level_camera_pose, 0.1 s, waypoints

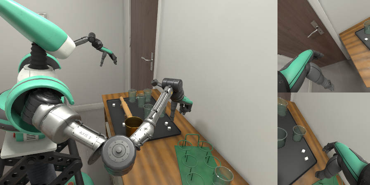R 198 449 681, 0 100 -1, 70 0 72, 75, tips 15 1 124, 24 92 125, 6 92 125, -10 40 66, -21 39 60. L -220 364 1233, 0 100 0, -85 0 -53, 96, tips 15 12 123, 21 -104 125, 4 -107 126, -13 -107 122, -28 -103 103. Base. Camera 1387, 1 44 90, 100 -2 0
R549612420500600499570500572075t500500500i500500500m500500500r500500500l500500500 L445591558500600500415500447096t500500500i500500500m500500500r500500500l500500500 B500500500

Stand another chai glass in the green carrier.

R544612438500600500570500571076r500500499 Lt500499500i500498500r500501500l500498499 B500500501
